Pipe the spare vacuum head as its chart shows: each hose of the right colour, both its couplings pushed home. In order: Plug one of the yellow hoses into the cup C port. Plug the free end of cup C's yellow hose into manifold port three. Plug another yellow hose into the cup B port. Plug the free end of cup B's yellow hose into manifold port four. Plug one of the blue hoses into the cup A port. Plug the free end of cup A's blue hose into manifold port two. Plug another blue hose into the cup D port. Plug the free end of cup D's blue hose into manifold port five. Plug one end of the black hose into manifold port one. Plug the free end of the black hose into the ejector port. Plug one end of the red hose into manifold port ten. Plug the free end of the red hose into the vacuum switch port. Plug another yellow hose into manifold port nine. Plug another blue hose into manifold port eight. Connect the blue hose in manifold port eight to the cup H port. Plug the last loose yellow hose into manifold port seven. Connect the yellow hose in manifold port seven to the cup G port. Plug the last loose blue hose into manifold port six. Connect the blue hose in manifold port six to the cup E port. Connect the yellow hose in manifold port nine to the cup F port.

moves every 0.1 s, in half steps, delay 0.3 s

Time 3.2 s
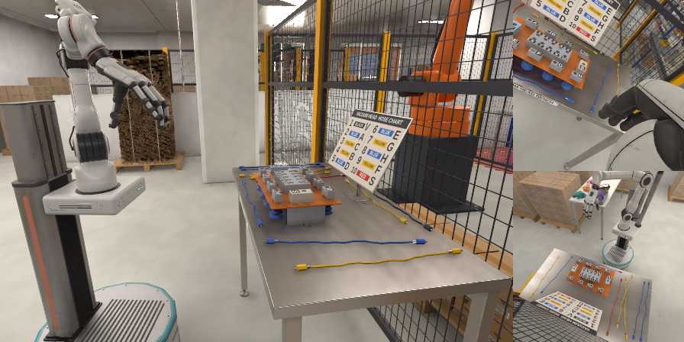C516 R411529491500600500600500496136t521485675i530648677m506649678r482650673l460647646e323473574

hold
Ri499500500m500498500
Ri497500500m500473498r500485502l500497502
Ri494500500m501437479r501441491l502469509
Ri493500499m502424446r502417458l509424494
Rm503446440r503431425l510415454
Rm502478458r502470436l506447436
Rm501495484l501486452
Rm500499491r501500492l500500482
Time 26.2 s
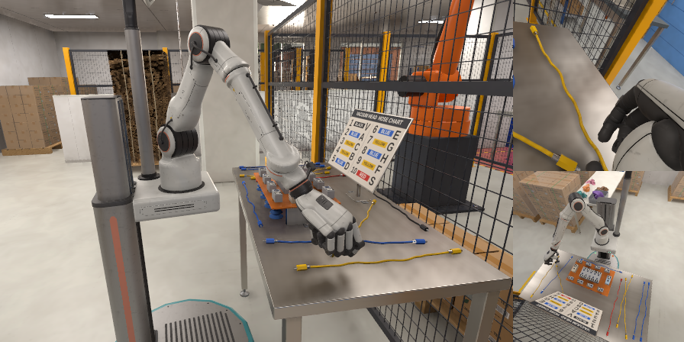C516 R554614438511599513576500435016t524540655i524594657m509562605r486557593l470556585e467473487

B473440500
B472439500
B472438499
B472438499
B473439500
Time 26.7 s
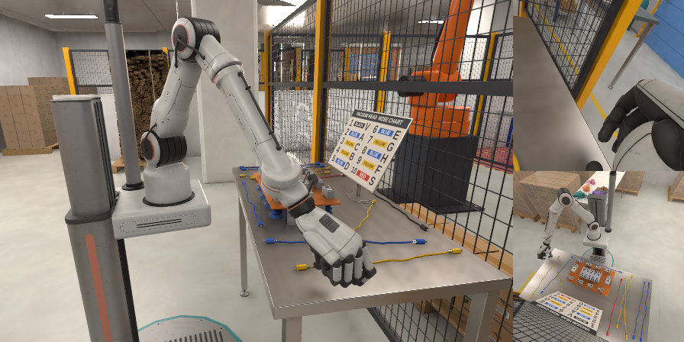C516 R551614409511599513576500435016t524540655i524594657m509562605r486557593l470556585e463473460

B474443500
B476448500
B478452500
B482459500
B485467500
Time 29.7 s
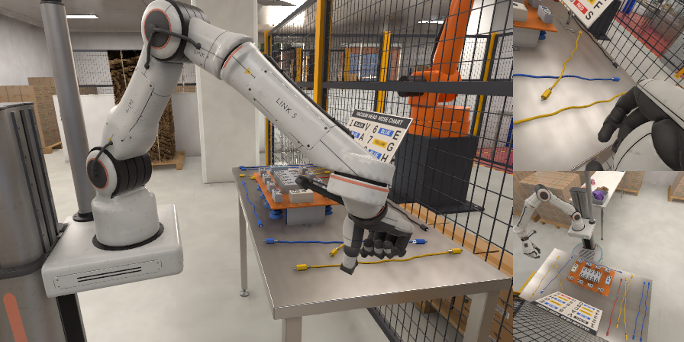C516 R558596408491599514560494580016t524540655i524594657m509562605r486557593l470556585e471480407

R519508612501432504500
R514514605499432504500
R509522591497434503500
R504526580497434503500
R499534560495438503500
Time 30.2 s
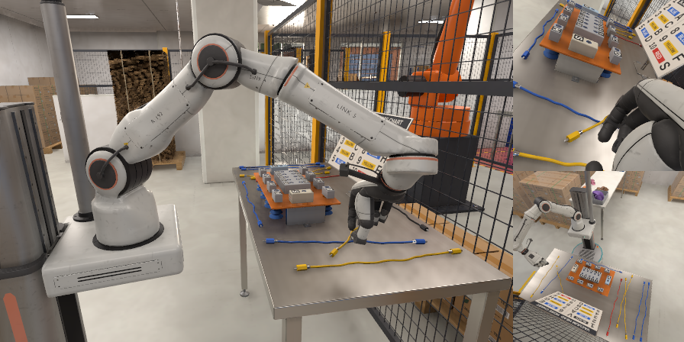C516 R564597438481598504500496600016t524540655i524594657m509562605r486557593l470556585e490496420

R496536540495444503500
R494532521495456503500
R494524507497470503500
R496512501498486501500
hold
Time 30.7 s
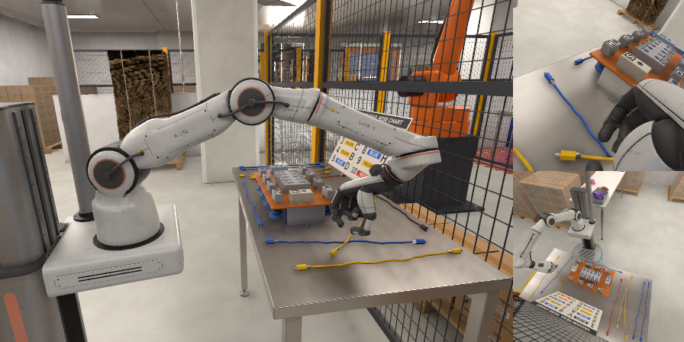C516 R565605454481597488444500583016t524540655i524594657m509562605r486557593l470556585e501514434

R498498501500500500500
hold
R498498499
R496500499
R486514496500498500500
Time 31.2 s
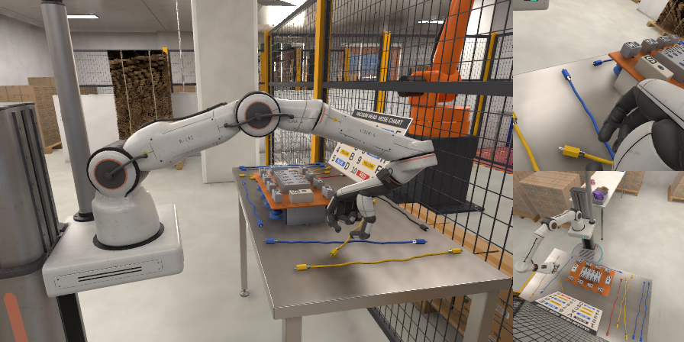C516 R564608454482597485436500577016t524540655i524594657m509562605r486557593l470556585e502517435

R479530494500496500500
R473540493500496500500
R473542493500496500500
R477540492
R483534494501498498500
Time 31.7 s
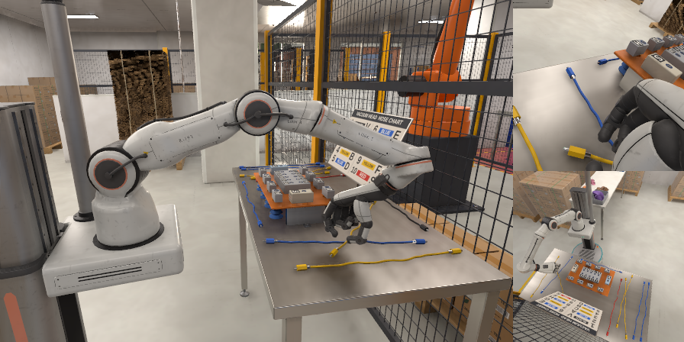C516 R561614453481597484435500576016t524540655i524594657m509562605r486557593l470556585e502516435

R489526495
R493520496
hold
R496506499
hold
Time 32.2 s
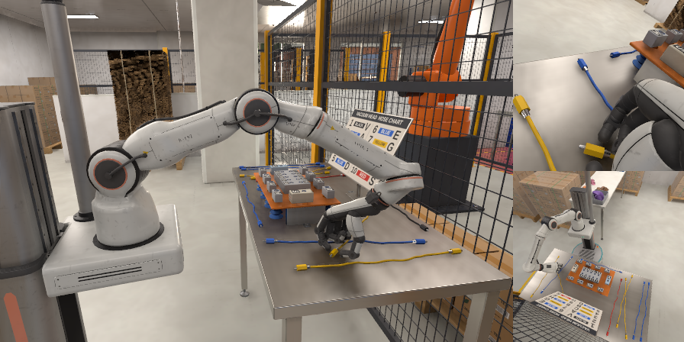C516 R557622452482597484434500575016t525540655i524593656m509562605r486557593l470556585e502516435

hold
R496504499t499499500
R496502499
hold
R497500497
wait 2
Rt500503500i500498501
Rt500505500i500496500
Ri500495500
R498502499i501495500
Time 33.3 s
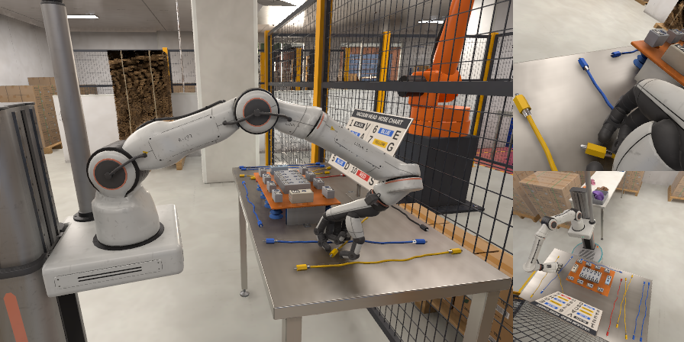C516 R557622452482597484434500575016t524540654i524593656m509562605r486557593l470556585e501515435

Rt500502500i500496500
Ri500496501
Rt500502501i500496501
Rt500503501i500496501
Rt500504500i500495500
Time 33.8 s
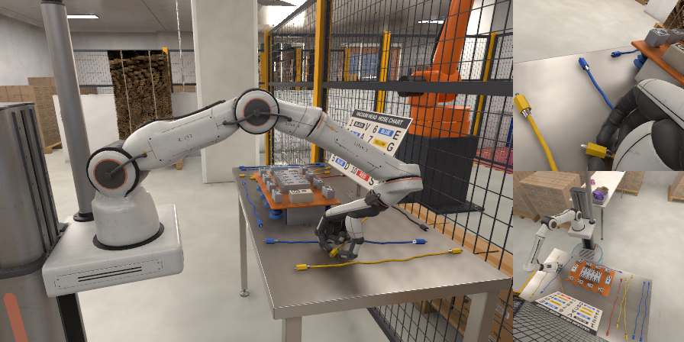C516 R557622452482597484434500575007t524546654i525586656m509562605r486557593l470556585e501515435

Ri501495500
Rt500499500i500499500
Rt500501499i500498499m500500499r500500499l500500499
Rt501504498i501496498m500499495r500500496l501500496
Rt501505498i501495498
Rt501506498i501495498m500500495r500500496l501501496
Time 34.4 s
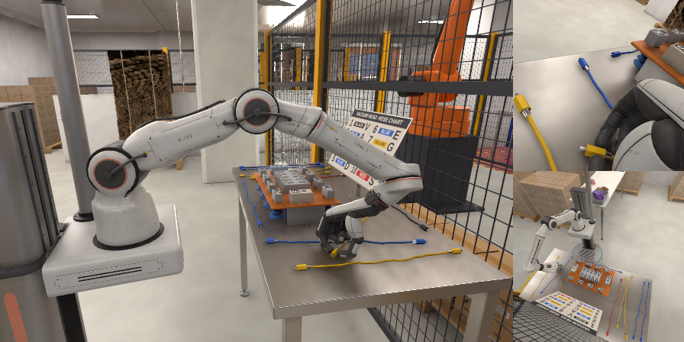C516 R557622452482597484434500575003t524548654i526582657m509562605r486557593l470556584e501515435

Rm500500495r500500496l501501496
Rr499500496
Rm500500496r499501496l500501497
Ri500495498m500500496r500501496l500501497
R498498499t501508498i501493497m500500496r500501496l500501497
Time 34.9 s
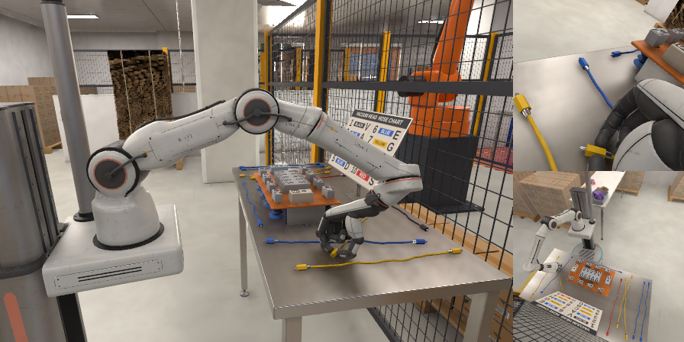C516 R557623452482597484434500575001t525549654i526581656m509561597r486557586l470557578e501515435

R498494499t502515494i503486493m500502498r500502498l500501498
R498488499t503523489i505479488m500502498r499502499
R498484499m500502498r499502498l500501499
R496482499t503523488i505479487m500501498
R496476499504500499500r500502498l500501499
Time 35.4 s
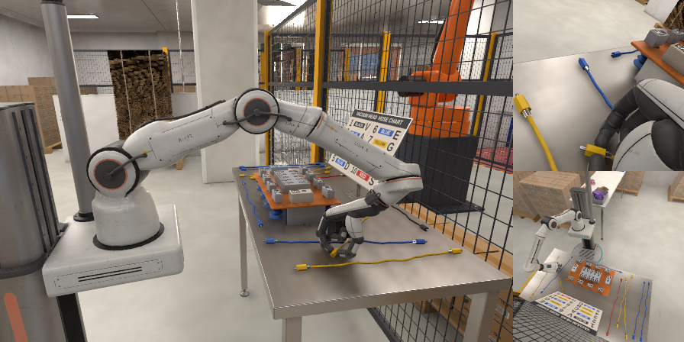C516 R557622452482597484434500575000t525550654i526580656m509563592r486559582l469559574e501515435

R493466496509498498500m500500499l500500499
R484450490516498496500
R473434483521498491500
R457416474527496491500
R440406468529494491500
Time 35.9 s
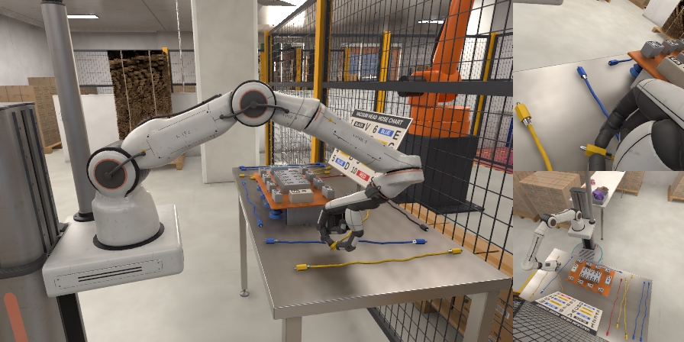C516 R556615451484598488433498574000t525551654i526580656m509564590r486561580l468559573e500511434

R428402461531496492500
R418406456529496491500
R414412455527496492500
R410412456525496492500
R408418456521496491500
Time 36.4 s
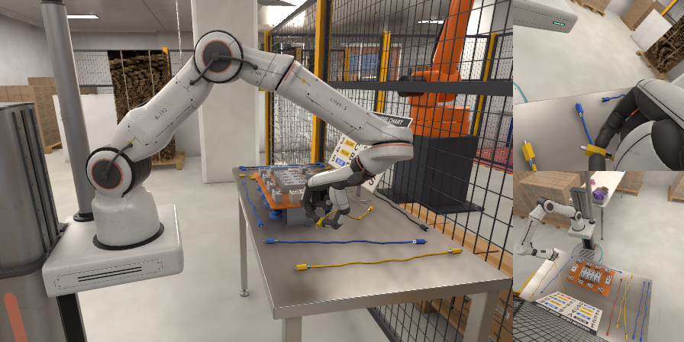C516 R540590444496599515429486569000t525551654i526580656m509564589r486561580l468559573e479482424

R406422455518496492500
R402422454519498490500
R404426455517500490500
R402426456514500487500
R400426456512500485500
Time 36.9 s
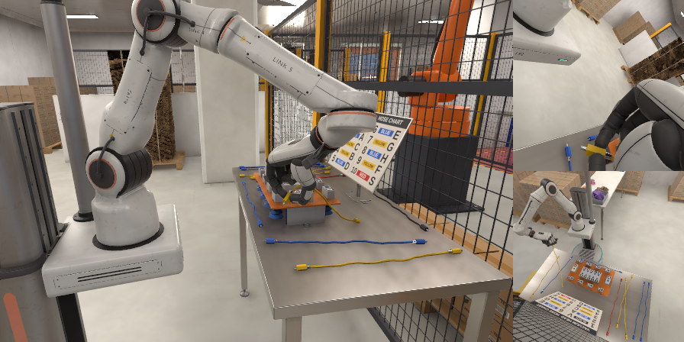C516 R516567433508593535425483564000t525551654i526580656m509564589r486561580l468559573e451466421

R403426460511504482500
R413430467511508480500
R435440481510512478500
R458450493508516477500
R491460510509520480500
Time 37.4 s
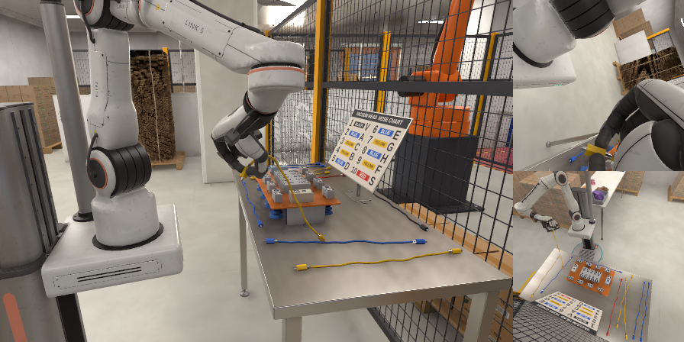C516 R492546422528585544426490566000t525551654i526580656m509564589r486561580l468559573e421459429

R523472524513524481500
R556486537517528484500
R581492548519530482500
R596498554521532483500
R604500560521534483500
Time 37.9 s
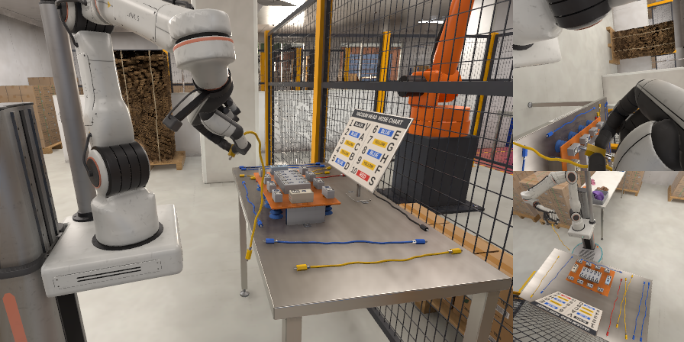C516 R494536426554573543441496580000t525551654i526580656m509564589r486561580l468559573e409460440

R608500563521536483500
R605498564521536483500
R603498566521540483500
R598498567519542482500
R595496572517544482500
